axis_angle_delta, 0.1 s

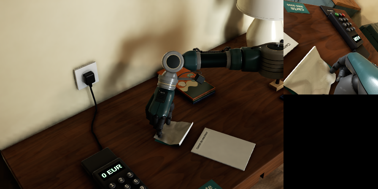R 685 -220 918, 0 0 -100, 32 95 0, 33, tips 14 14 125, 15 80 125, 6 44 74, -10 40 66, -22 39 60. Camera 579 653 1758, 15 -77 -62, -99 -15 -6

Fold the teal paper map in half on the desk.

position: 0.0 0.0 -0.2; thumb: 0.0 0.0 0.0; middle: 0.0 0.0 0.0; ring: 0.0 0.0 0.0; little: 0.1 0.0 0.0
